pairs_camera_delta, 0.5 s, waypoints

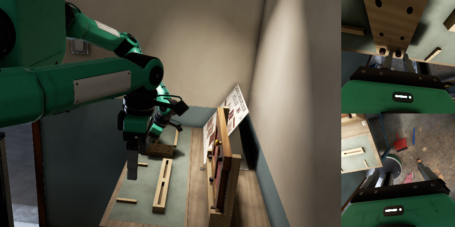R -76 107 777, -8 93 35, -8 35 -93, 110. L -108 142 1520, -48 81 34, -9 34 -93, 30. Base. Camera 1519, 7 -93 -35

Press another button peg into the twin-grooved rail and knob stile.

R: position x=+0 y=+0 z=+0 | L: position x=+0 y=-2 z=-2 rotation rx=+0.0 ry=+0.0 rz=+0.0 grip=-30 | base forward=+0 left=+0 turn_left=+0.0
